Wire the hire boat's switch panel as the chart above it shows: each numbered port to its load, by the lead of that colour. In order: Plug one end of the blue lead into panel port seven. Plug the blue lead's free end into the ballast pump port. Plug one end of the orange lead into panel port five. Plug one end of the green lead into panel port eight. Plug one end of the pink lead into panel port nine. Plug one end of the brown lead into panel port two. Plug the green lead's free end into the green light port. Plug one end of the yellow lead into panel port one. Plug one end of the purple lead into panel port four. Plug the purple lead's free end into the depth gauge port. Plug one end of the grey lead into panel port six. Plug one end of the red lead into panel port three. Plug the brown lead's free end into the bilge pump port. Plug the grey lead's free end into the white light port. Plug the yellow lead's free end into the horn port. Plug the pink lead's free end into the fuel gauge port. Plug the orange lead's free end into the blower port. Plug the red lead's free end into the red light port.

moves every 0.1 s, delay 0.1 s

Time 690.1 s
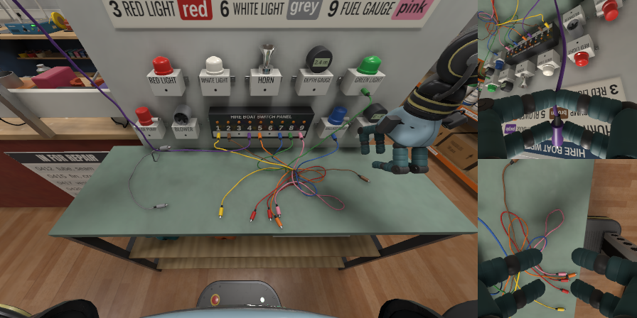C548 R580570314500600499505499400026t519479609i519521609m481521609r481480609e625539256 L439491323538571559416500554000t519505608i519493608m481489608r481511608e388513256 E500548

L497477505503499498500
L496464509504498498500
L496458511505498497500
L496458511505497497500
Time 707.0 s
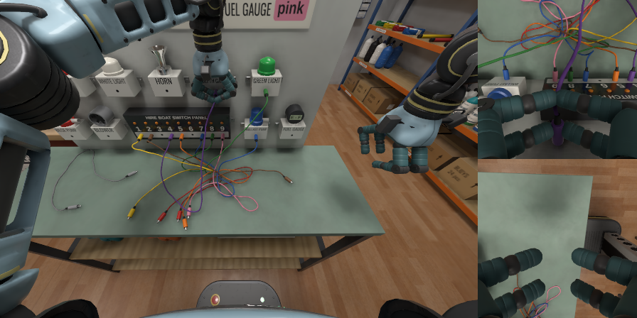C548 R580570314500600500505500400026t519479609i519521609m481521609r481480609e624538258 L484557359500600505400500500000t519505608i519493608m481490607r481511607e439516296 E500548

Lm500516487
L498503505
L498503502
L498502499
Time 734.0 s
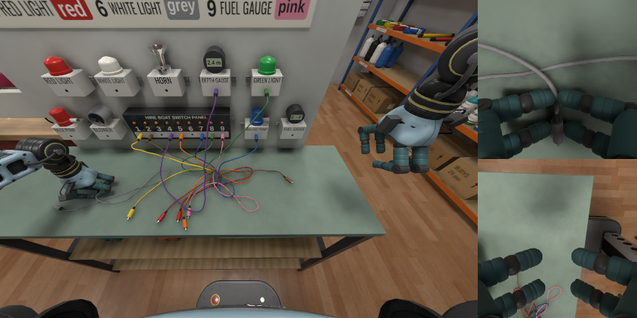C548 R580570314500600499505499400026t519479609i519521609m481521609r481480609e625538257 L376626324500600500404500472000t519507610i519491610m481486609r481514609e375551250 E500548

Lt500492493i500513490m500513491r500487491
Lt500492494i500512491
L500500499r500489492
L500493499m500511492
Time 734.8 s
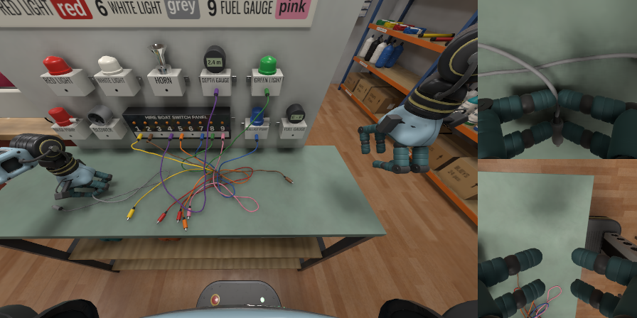C548 R580570314500600499505499400026t519479609i519521609m481521609r481480609e625538256 L376624324500600500404500472000t519507608i519492608m481489608r481511608e375551248 E500548

L514430501500501500500
L531437504500503500500
L549447507500505500500
L563455508499506500500
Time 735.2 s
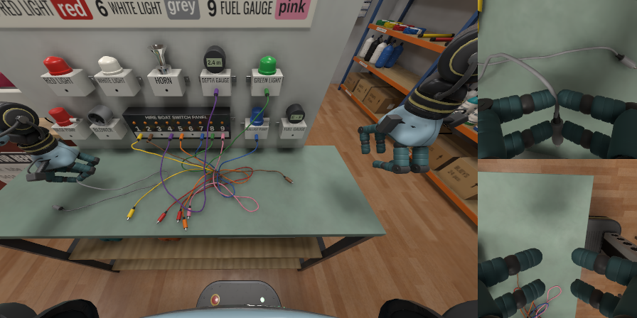C548 R580570314500600499505499400026t519479609i519521609m481521609r481480609e625538256 L381600324500600502404501473000t519507608i519492608m481489608r481511608e374549247 E500548

L569458508500506500500e509476528
L572459506500506500500
L572459504500506500500
L573460502500506500500
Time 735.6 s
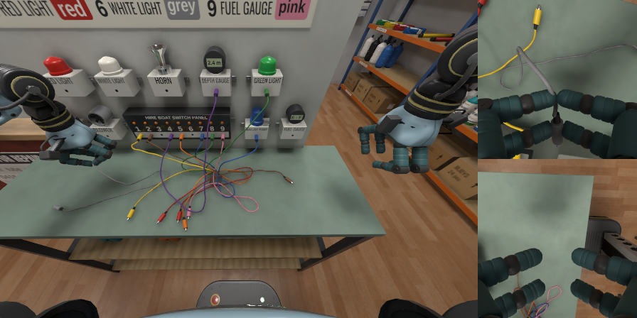C548 R580570314500600499505499400026t519479609i519521609m481521609r481480609e625538256 L402585328499600502402500480000t519507608i519492608m481489608r481511608e377543255 E500548

L573460502500506499500
L572461504501506499500e527468535
L572461507501507499500
L571461513501507499500
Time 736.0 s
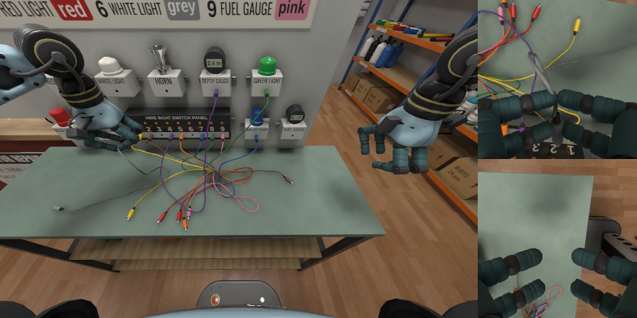C548 R580570314500600499505499400026t519479609i519521609m481521609r481480609e625538256 L426572329499600502401499486000t519507608i519492608m481489608r481511608e383533267 E500548

L569464517500506499500
L562476518500505499500
L551495515501504499500
L533525509501503499500
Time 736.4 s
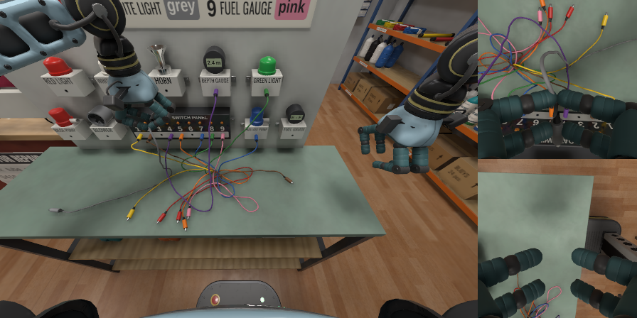C548 R580570313500600499505499400026t519479609i519521609m481521609r481480609e625538256 L447561334499600502400499493000t519507608i519492608m481489608r481511608e398523280 E500548

L516552504
L505569501e494521507
L500575501
L499568508501501499500
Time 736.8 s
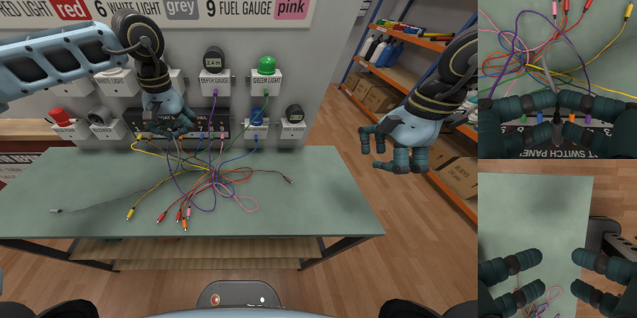C548 R580570313500600499505499400026t519479609i519521609m481521609r481480609e624538256 L458570337499600503400499496000t519507608i519492608m481489608r481511608e401526285 E500548

L500557516
L500541526501502499500
L499529531
L499517528501502500500
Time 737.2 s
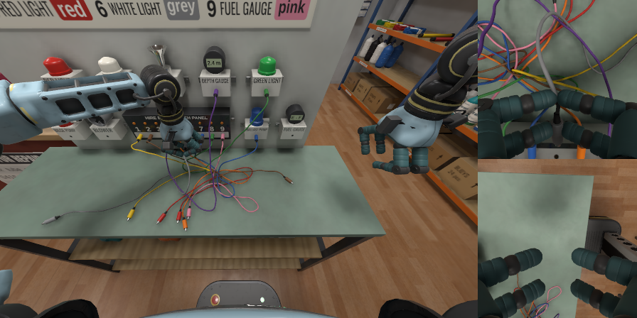C548 R580570313500600499505499400026t519479609i519521609m481521609r481480609e625539256 L458593342500600503400500497000t519507608i519492608m481489608r481511608e402533289 E500548

L499509521
L499503511501501500500
hold
hold
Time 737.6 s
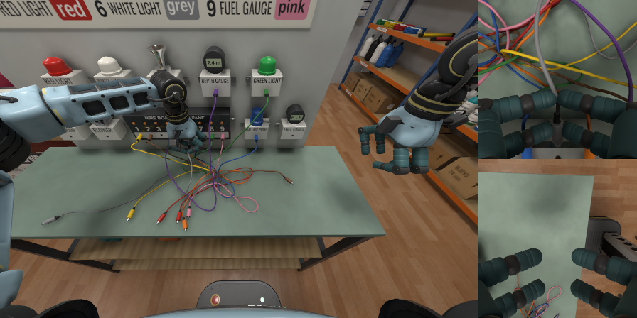C548 R580570313500600499505499400026t519479609i519521609m481521609r481480609e625539256 L458598350500600503400500499000t519507608i519492608m481489608r481511608e406535292 E500548

hold
hold
hold
L499500500
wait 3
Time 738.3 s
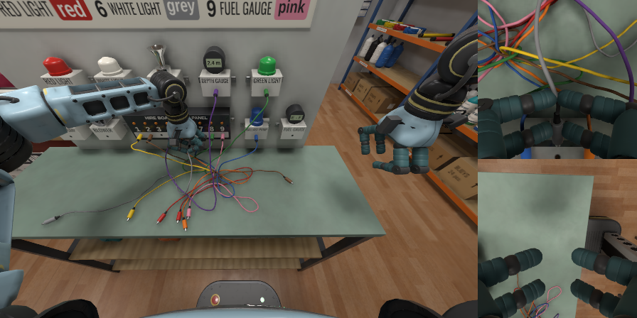C548 R580570313500600499505499400026t519479609i519521609m481521609r481480609e625539256 L458598351500600503400500499000t519507608i519492608m481489608r481511608e406536293 E500548

L499500501
L499500504501501500500
L499500509
L499500511501502500500
L499500510
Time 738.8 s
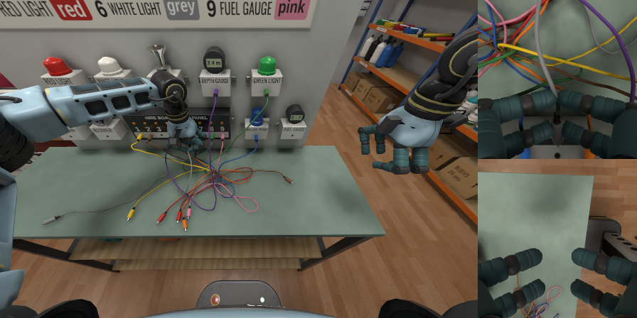C548 R580570313500600499505499400026t519479609i519521609m481521609r481480609e625539256 L457598352500600504400500500000t519507608i519492608m481489608r481511608e407536293 E500548

L499500507
hold
hold
hold
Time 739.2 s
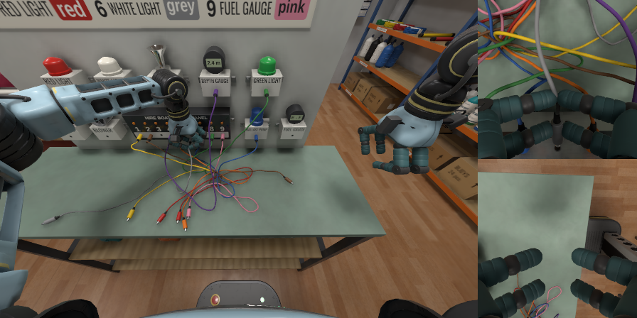C548 R580570313500600499505499400026t519479609i519521609m481521609r481480609e625539256 L457599355500600504400500501000t519507608i519492608m481489608r481511608e408536294 E500548

L499499499
L499498499
L499498500
L500498501
L500499501
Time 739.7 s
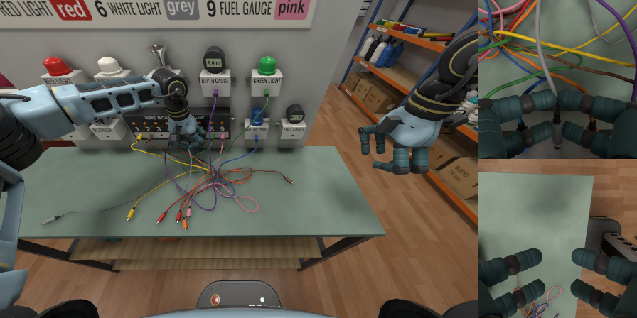C548 R580570313500600499505499400026t519479609i519521609m481521609r481480609e625539256 L457598356500600504400500501000t519507608i519492608m481489608r481511608e408536294 E500548

L500500501
hold
L499500500
Lm500505497r500495497
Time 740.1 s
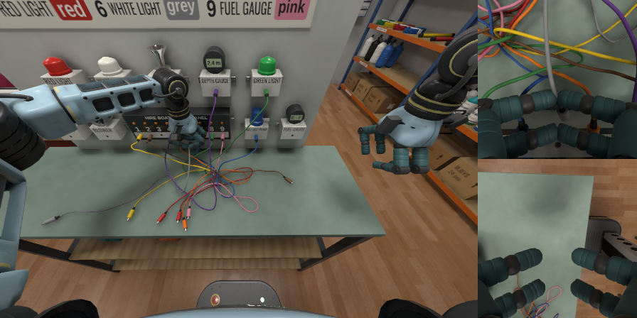C548 R580570313500600499505499400026t519479609i519521609m481521609r481480609e625539256 L457598356500600504400500501000t519507608i519492608m481494604r481506604e409536295 E500548

L499499499
hold
hold
hold
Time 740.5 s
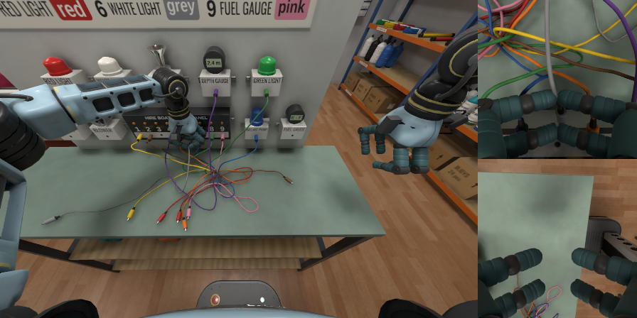C548 R580570313500600499505499400026t519479609i519521609m481521609r481480609e625539256 L457598356500600504400500501000t519507608i519492608m481494605r481506605e409536295 E500548

L499499493
L499499487
L499498477
L498495470
L493487464499500500500
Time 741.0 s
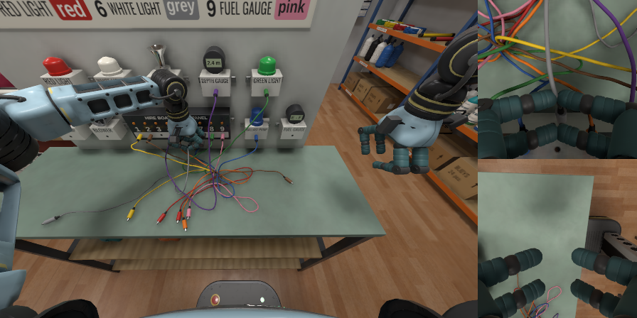C548 R580570313500600499505499400026t519479609i519521609m481521609r481480609e625539256 L457598354500600504400500501000t519507608i519492608m481494605r481506605e407536293 E500548

L487479462498499500500e477489479
L477473461497498500500
L469471463496497500500
L455477469497495499500
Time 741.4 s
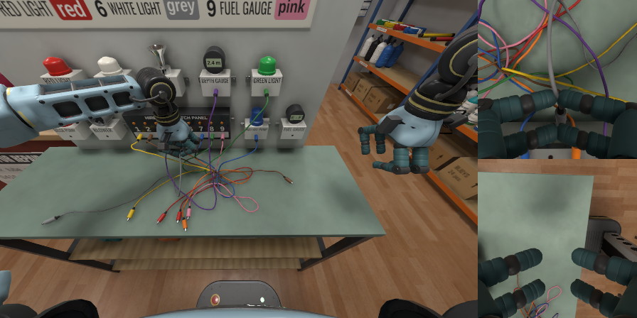C548 R580570313500600499505499400026t519479609i519521609m481521609r481480609e625539256 L455594343500600504400500501000t519507608i519492608m481494605r481506605e398533286 E500548

L444486476497493499500
L435494482498491500500
L432499485498491501500
L433507487499491501500
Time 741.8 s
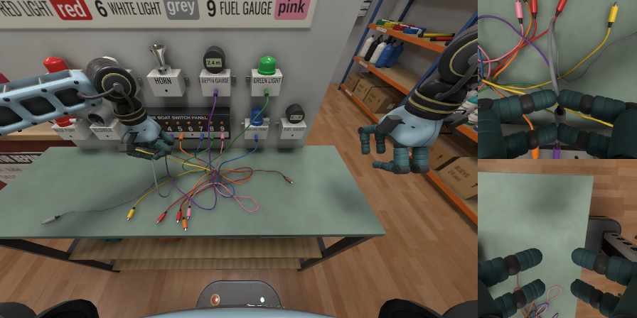C548 R580570313500600499505499400026t519479609i519521609m481521609r481480609e625538256 L437586332501600501400501493000t519507608i519492608m481494605r481506605e386535273 E500548

L436517489499491501500
L439527491499492501500
L441534492499492501500
L444538493500493501500
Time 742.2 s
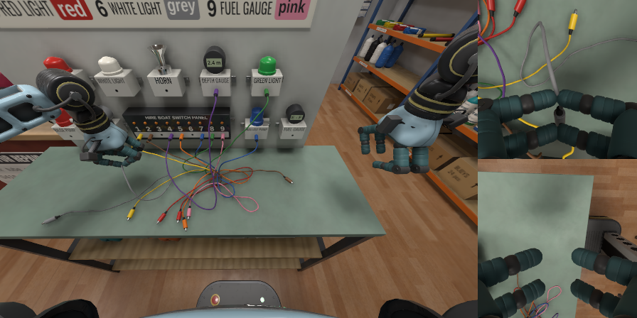C548 R580570314500600499505499400026t519479609i519521609m481521609r481480609e625538256 L418590329501600501401501484000t519507608i519492608m481494605r481506605e379542261 E500548

L446540494500493501500
L455544495500495501500
L465547497500496501500
L477544499
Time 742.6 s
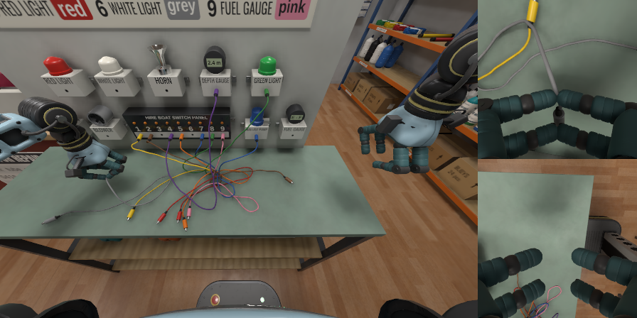C548 R580570314500600499505499400026t519479609i519521609m481521609r481480609e625538256 L397604327501600500403501475000t519507608i519492608m481494605r481506605e376548253 E500548

L486538500
L493530501e502500505
L497523502
L499517503
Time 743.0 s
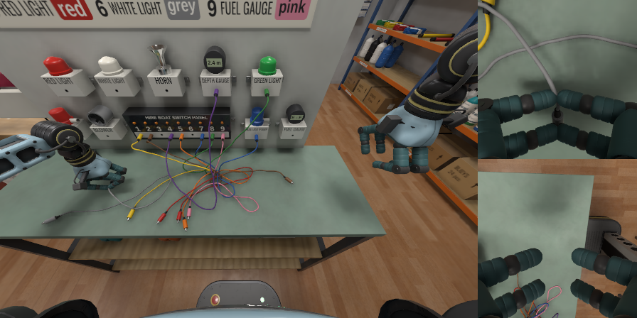C548 R580570314500600499505499400026t519479609i519521609m481521609r481480609e625538256 L391619327501600500404501473000t519507608i519492608m481494605r481506605e375550253 E500548

L500512502
L500507501
hold
L500500499t500493496i500511493m500504498r500496498
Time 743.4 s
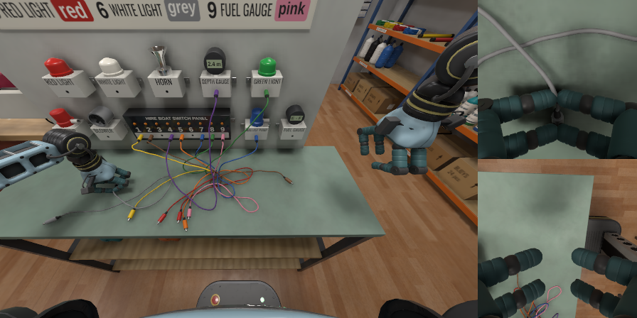C548 R580571314500600499505499400026t519479609i519521609m481521609r481480609e625539256 L391624328500600500404500474000t519507608i519492608m481494605r481506605e376550255 E500548

Lt500495497i500507496m500501500r500500501
Lt500496498i500506497m500499501r500501501
Lm500500501
L500500499
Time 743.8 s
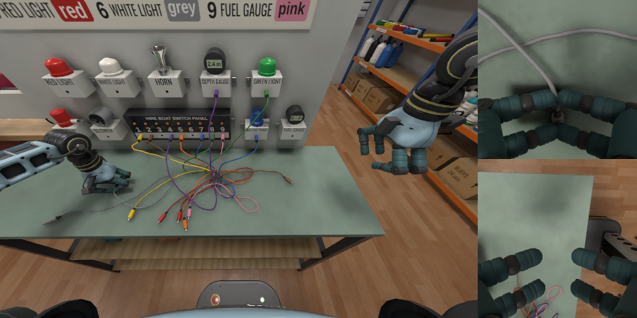C548 R580571314500600499505499400026t519479609i519521609m481521609r481480609e625539256 L391624328500600500404500474000t519507609i519492609m481494606r481506605e376550255 E500548

Lt500498498i500504497m500499501r500501501
L500499499t500505499i500497499m500493502r500507502
Lt500512500i500490500m500488503r500512503
Lt500512500i500488500m500487503r500512503
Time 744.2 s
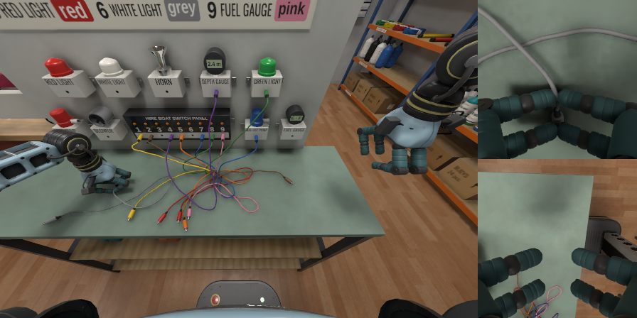C548 R580571314500600499505499400026t519479609i519521609m481521609r481480609e625539256 L391624328500600500404500474001t519508609i519491609m481492606r481508606e376550255 E500548

Lt500510501
Lt500504500
Lm500498500
hold
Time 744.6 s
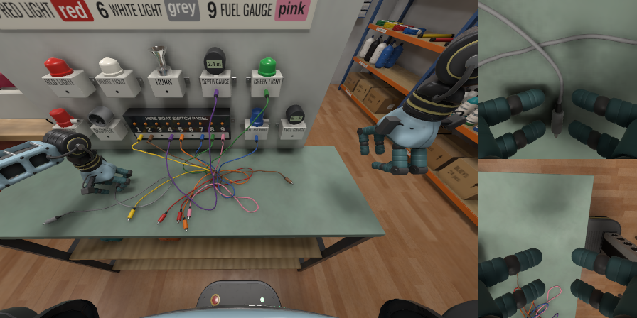C548 R580571314500600499505499400026t519479609i519521609m481521609r481480609e625539256 L391624328500600500404500473024t519520609i519481609m481480609r481519609e376550255 E500548

hold
L500499499
L500498499
hold
L500498499
L501497499
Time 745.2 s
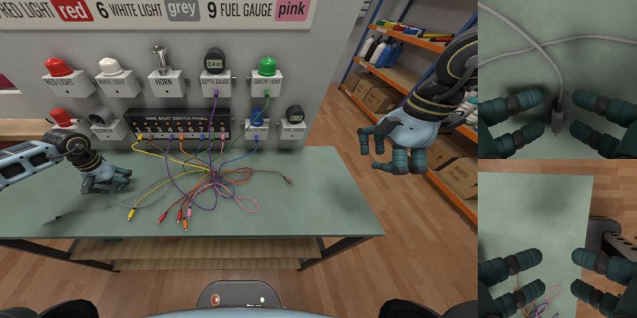C548 R580571314500600499505499400026t519479609i519521609m481521609r481480609e625539256 L391624328500600500404500474026t519521609i519479609m481479609r481520609e376550255 E500548

L501495499
L500494499
hold
L500497499
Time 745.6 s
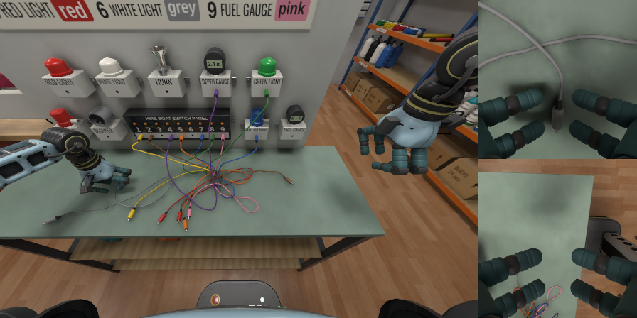C548 R580571314500600499505499400026t519479609i519521609m481521609r481480609e625539256 L391623328500600500404500474026t519521609i519479609m481479609r481520609e376550254 E500548

hold
hold
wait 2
L500503499500502500500
L500507498500504500500
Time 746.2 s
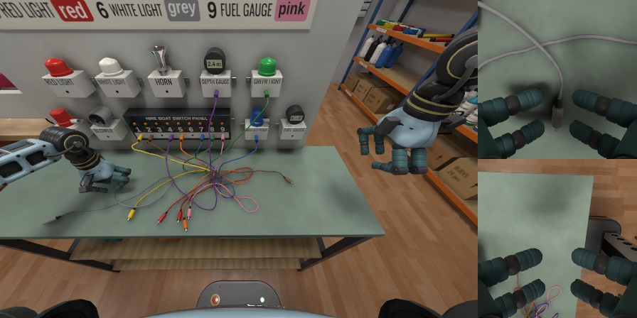C548 R580571314500600499505499400026t519479609i519521609m481521609r481480609e625539256 L391622328500600500404500474026t519521609i519479609m481479609r481520609e376550254 E500548

L499511498500505500500
L499513498500504500500
L500513498500503500500
L501511499
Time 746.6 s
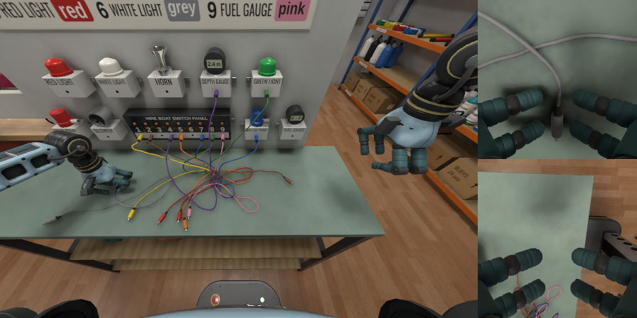C548 R580571314500600499505499400026t519479609i519521609m481521609r481480609e625539256 L391626327500600500402500478026t519521609i519479609m481479609r481520609e376551255 E500548

L501507499
hold
L500503499
Lt500500501i500500501r500501501
hold
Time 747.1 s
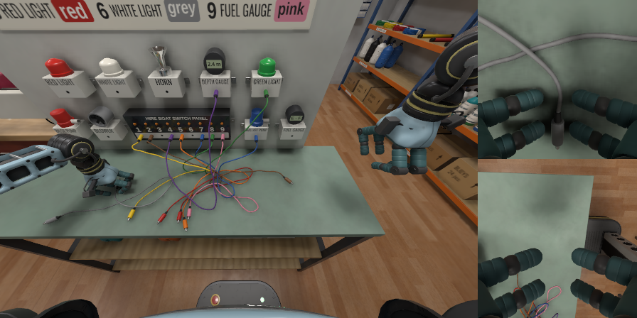C548 R580571314500600499505499400026t519479609i519521609m481521609r481480609e625539257 L390628328500600500402500479025t519521609i519480609m481480608r481520608e376551256 E500548

hold
Lt500496501i500504501m500504501r500496501
hold
Lt500495501i500505501m500504501r500496501
Lt500495500i500505500m500505500r500495500
Lt500495500i500505500m500505500r500495500
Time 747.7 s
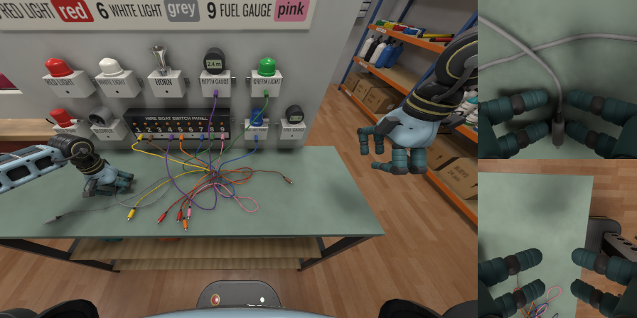C548 R580571314500600499505499400026t519479609i519521609m481521609r481480609e625539257 L390628328500600500402500479017t519516609i519483609m481483609r481517609e376551256 E500548

Lt500495500i500505500
Lt500496501i500504501m500502501r500498501
Lt500496501i500504501m500499501r500501501
Lt500496501i500504501
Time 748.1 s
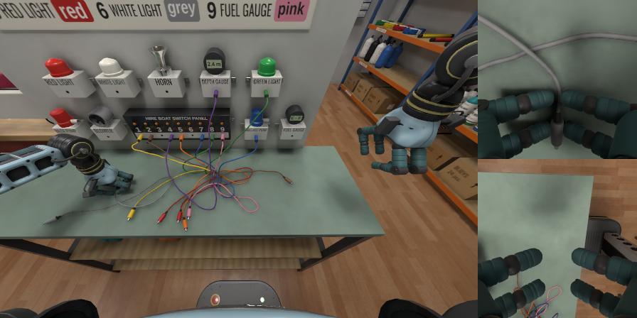C548 R580571314500600499505499400026t519479609i519521609m481521609r481480609e625539257 L391628328500600500402500480004t519510609i519490608m481487608r481513608e376551256 E500548

L500503499t500495501i500504501
Lt500495501i500504501
Lt500495501i500505501
Lt500495500i500505500
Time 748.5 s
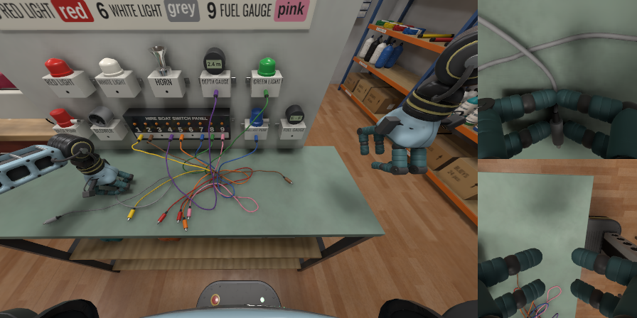C548 R580571314500600499505499400026t519479609i519521609m481521609r481480609e625539257 L391628328500600500402500480000t519506609i519492609m481486609r481513609e376551256 E500548

Lt500498498i500503498m500503499r500498499
Lt500495495i500508494m500508495r500492495
Lt500492493i500512490m500512492r500488492
Lt500491493i500513490m500512491r500488491
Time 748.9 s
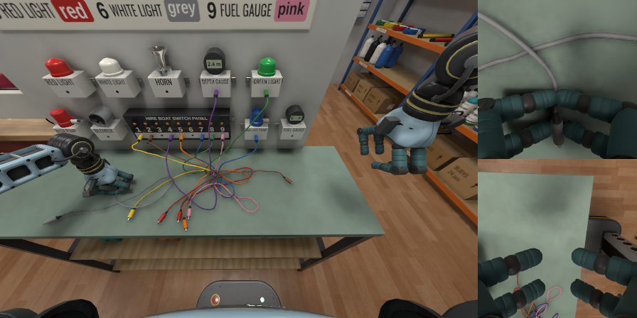C548 R580571314500600499505499400026t519479609i519521609m481521609r481480609e625539257 L391628328500600500402500480000t519505609i519493609m481488608r481512608e376551256 E500548

hold
Lm500511492r500489492
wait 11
L499494499
L499483499
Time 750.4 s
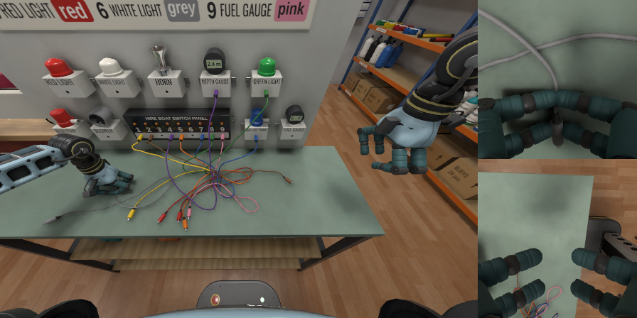C548 R580571314500600499505499400026t519479609i519521609m481521609r481480609e625539256 L391628328500600500402500480000t519505608i519493608m481488608r481511608e376551256 E500548

L500461499
L501441499
L504427498
L509424499
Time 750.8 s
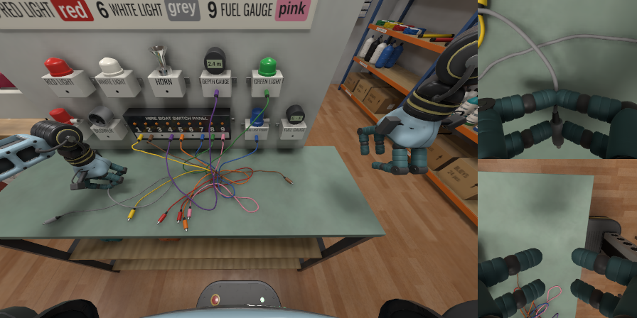C548 R580570313500600499505499400026t519479609i519521609m481521609r481480609e625539256 L391614327500600500402500479000t519505609i519493609m481488608r481511608e376550253 E500548

L525431500500502501500e504483508
L542441502500503501500
L558449502500505501500
L567453501500505500500
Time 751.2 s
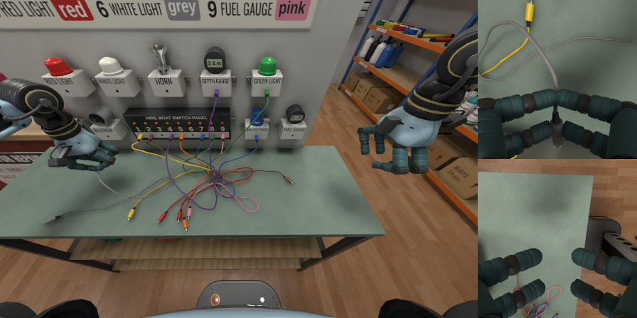C548 R580570314500600499505499400026t519479609i519521609m481521609r481480609e625539256 L398593328500600501402500481000t519505609i519493609m481488608r481511608e376545254 E500548

L571456500500505500500
L572457500500505500500e521470533
L572457501500506499500e526467534
L571457503501506499500e532465535
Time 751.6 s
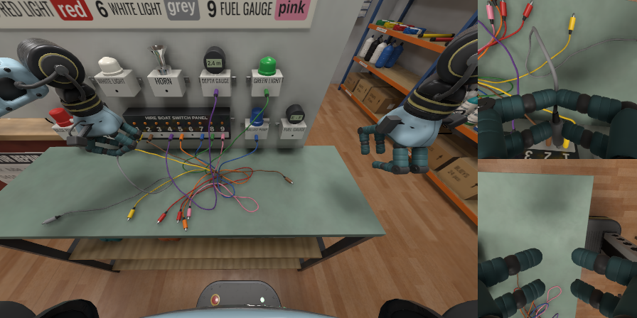C548 R580570314500600499505499400026t519479609i519521609m481521609r481480609e625538256 L420578329499600502401499487000t519505609i519493609m481488608r481511608e381537264 E500548

L570458509501506499500
L568461516501505499500
L562472519501504499500
L553489518501504499500
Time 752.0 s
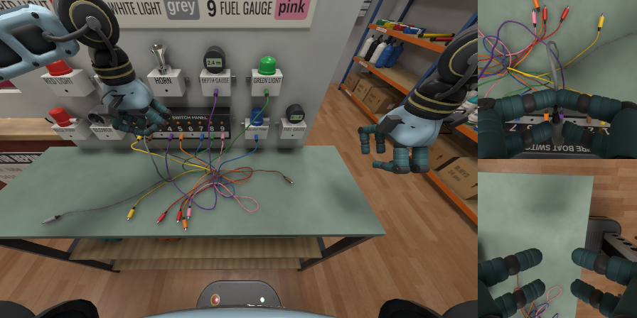C548 R580570314500600499505499400026t519479609i519521609m481521609r481480609e625538256 L446562333499600503400499494000t519505609i519493609m481488608r481511608e393525276 E500548

L535520512
L518548506
L505569502
L499576501e493524507
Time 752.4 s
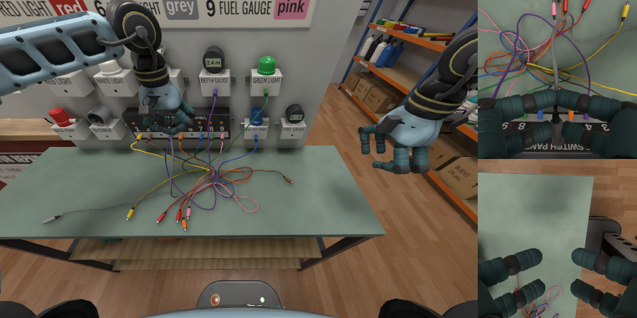C548 R580570313500600499505499400026t519479609i519521609m481521609r481480609e624538256 L458570337499600503400499497000t519505609i519493609m481488608r481511608e402523284 E500548

L498569507
L499558515500501500500
L500543525500502500500
L499530531
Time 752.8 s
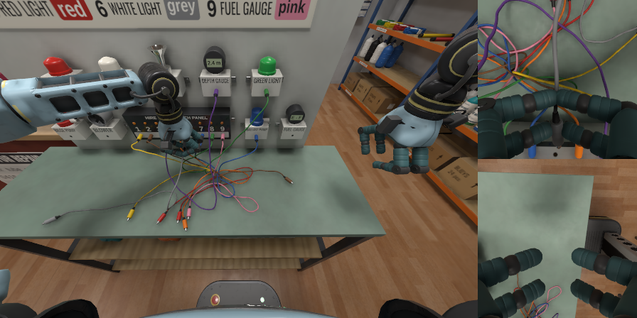C548 R580570313500600499505499400026t519479609i519521609m481521609r481480609e625539256 L458590340499600503400499497000t519505609i519493609m481488608r481511608e401531287 E500548

L499518529
L499509522
L499503512
hold
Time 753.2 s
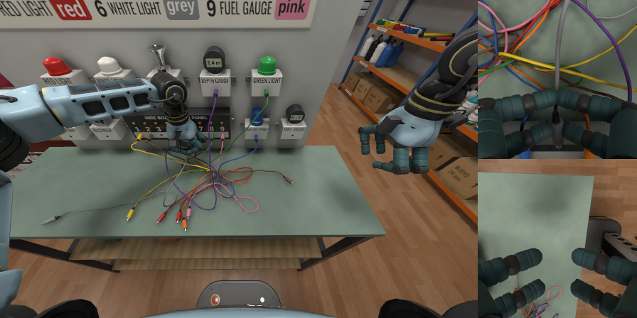C548 R580570313500600499505499400026t519479609i519521609m481521609r481480609e625539256 L457599350499600502400499498000t519505609i519493609m481488608r481511608e406535292 E500548

hold
hold
hold
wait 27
L499500502500502499500
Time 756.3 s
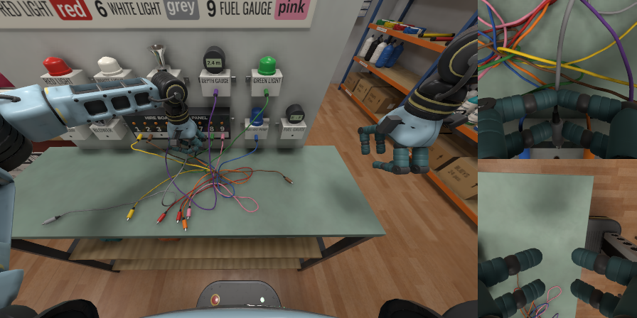C548 R580570313500600499505499400026t519479609i519521609m481521609r481480609e625539256 L457599351499600503400499498000t519505609i519494608m481488608r481511608e406535293 E500548

L499500506500504499500
L499500510499505499500
L499500512499505499500
L499500511499504499500
